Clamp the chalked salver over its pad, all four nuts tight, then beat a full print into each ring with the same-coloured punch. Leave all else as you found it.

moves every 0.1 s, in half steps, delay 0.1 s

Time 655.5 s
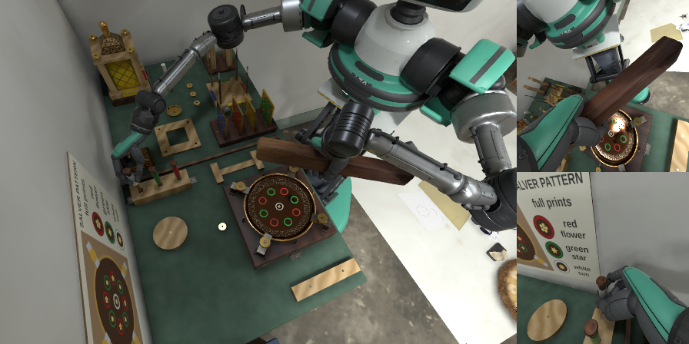C560 R428670337524577441409497459000t520545621i522563624m505542610r490538559l479538555e486620446 L551630324495595470475470408000t517448619i521439624m504445623r488446620l473435609e621598298

R502510501 Ll501502500
R502510501
R501510503
R499510502
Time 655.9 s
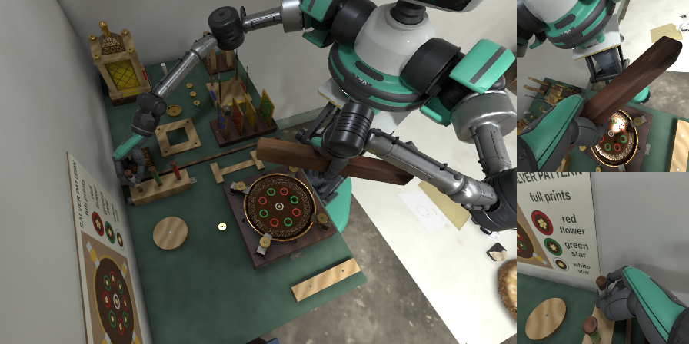C560 R428673337524577441409497459000t520545621i522563624m505542610r490538559l479538555e486621445 L551630324495595470475470408000t517448619i521439624m504445623r488446620l473435609e621598298

R499510502
R500510500
R500510500
R502510501
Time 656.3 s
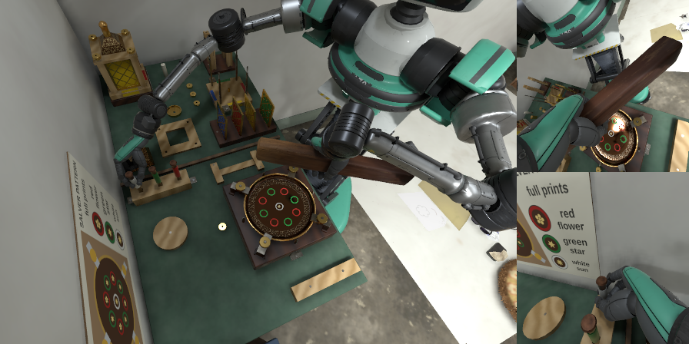C560 R428675337524577441409497459000t520545621i522563624m505542610r490538559l479538555e486622444 L551630324495595470475470408000t517448619i521439624m504445623r488446620l473435609e621598298

R501510503
R502508501
hold
hold
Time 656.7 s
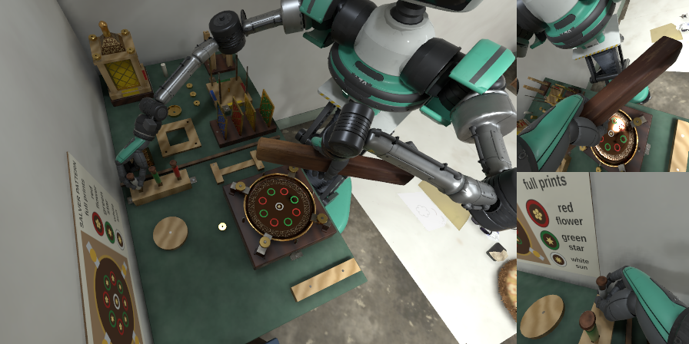C560 R428677337524577441409497459000t520545621i522563624m505542610r490538559l479538555e487623444 L551630324495595470475470408000t517448619i521439624m504445623r488446620l473435609e621598298

hold
Rt500487501i500506499m500496499
Rt503486501i499506499m501494499
Rt504486500m501494499
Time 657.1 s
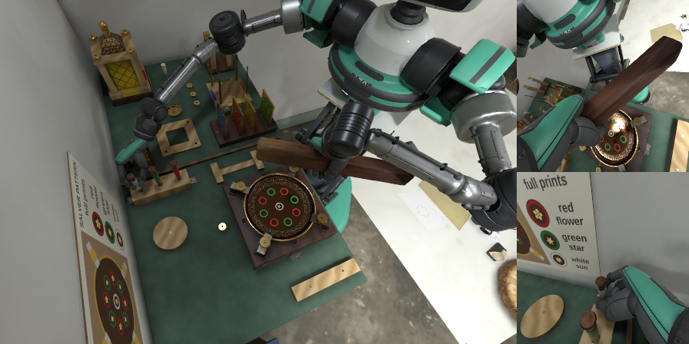C560 R428677337524577441409497459000t520541622i522566623m505541610r490538559l479538555e487623444 L551630324495595470475470408000t517448619i521439624m504445623r488446620l473435609e621598298

Rt502483501i499508500m500497500
Rt497487501i500508501m499502500
Rt495492502i500505502 Lt501486493
Ri500500502
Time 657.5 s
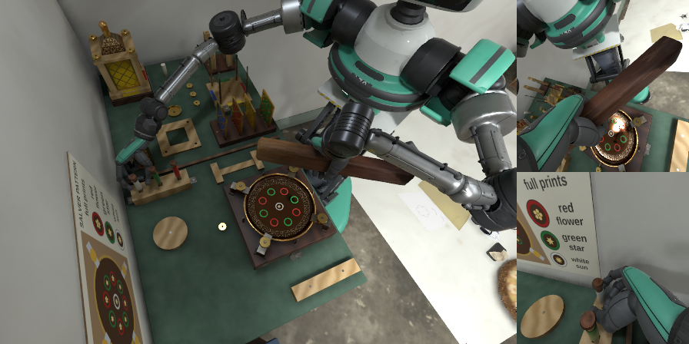C560 R428677337524577441409497459019t521522623i521575623m505537609r490538559l479538555e487623444 L551630324495595470475470408000t517448619i521439624m504445623r488446620l473435609e621598298

Rt498501501i500499501
Ri500500501m500501501
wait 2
R497494510
R494488519
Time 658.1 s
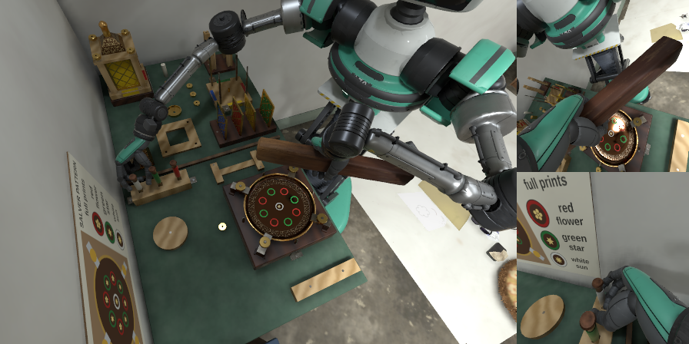C560 R428677337524577441409497459021t518522624i521576625m505540610r490538559l479538555e487623444 L551630324495595470475470408000t517448620i521439624m504445623r488446620l473435609e621598298

R495480536
R502476547499496497500
R523480547494492494500
R544490539490488491500
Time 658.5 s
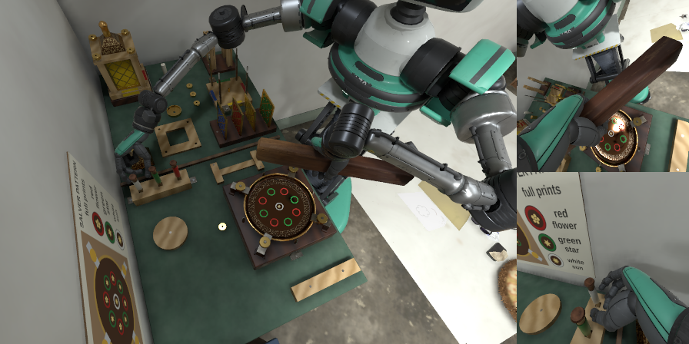C560 R427674344525577441409497459021t518522624i521576625m505540610r490538559l479538555e486621450 L551630323495595470475470408000t517448620i521439624m504445623r488446620l473435609e621598298

R546498527492488491500
R532498517495490494500
R517498507
hold
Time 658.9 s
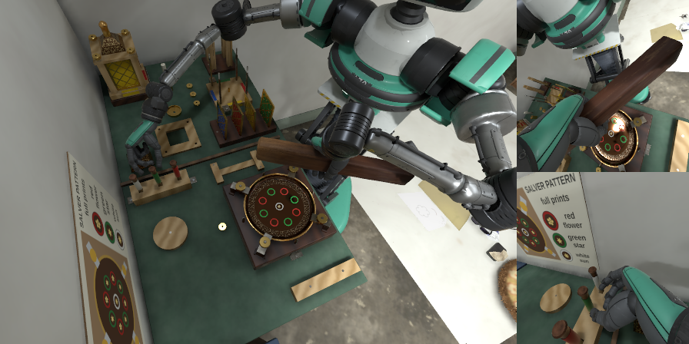C560 R435673350533572439412500452021t518522624i521576625m505540610r490538559l479538555e487622460 L551630324495595470475470408000t517448620i521439624m504445623r488446620l473435609e621598298

hold
hold
R506504489499500497500
R511510478
R515516471
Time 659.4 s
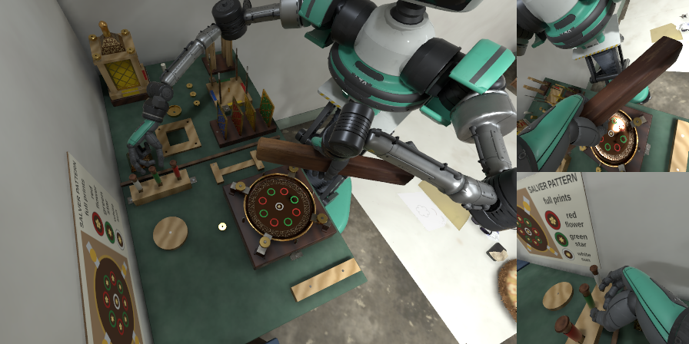C560 R436673349534572439413500451021t518522624i521576625m505540610r490538559l479538555e487622460 L551630324495595470475470408000t517448620i521439624m504445623r488446620l473435609e621598298

R515514473498500499500
R513512479
R509508486
hold
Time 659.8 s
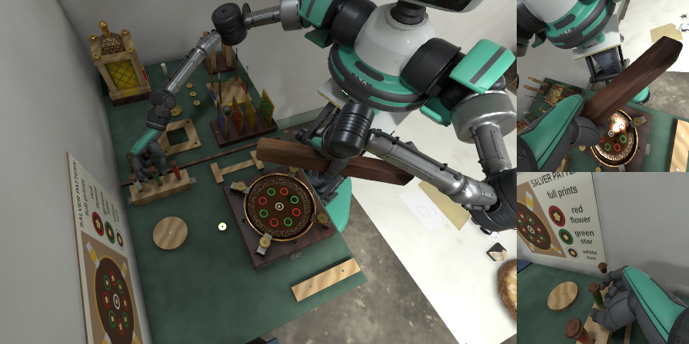C560 R439676344535571438413500451021t518522624i521576625m505540610r490538559l479538555e487624456 L551630323495595470475470408000t517448620i521439624m504445623r488446620l473435609e621598298

hold
hold
hold
Rt499512501i500494501
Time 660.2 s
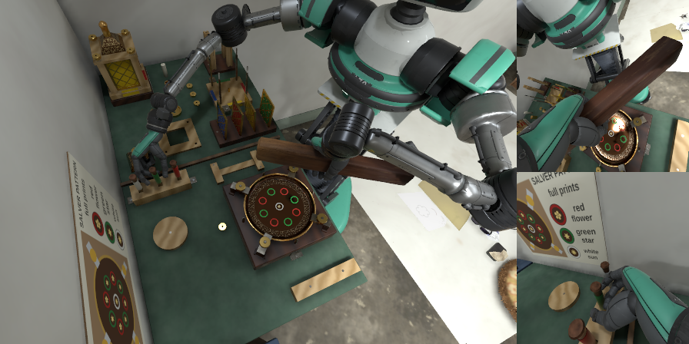C560 R439677343535571438413500451021t518522624i521576625m505540610r490538559l479538555e488624455 L551630324495595470475470408000t517448620i521439624m504445623r488446620l473435609e621598298

Ri501487498
Rt499514500
Rt501513498i500487497
Ri499488496
